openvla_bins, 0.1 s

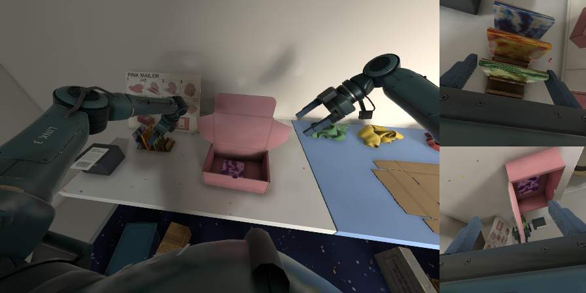R 284 -80 495, -61 53 59, -20 62 -76, 108. L -300 -57 693, -67 49 57, 13 -67 73, 108. Base. Head 13 42. Camera 495, 0 -74 -67

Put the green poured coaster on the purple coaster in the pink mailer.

128 128 128 128 128 128 251 128 128 128 128 128 128 193 128 128 128 128 128
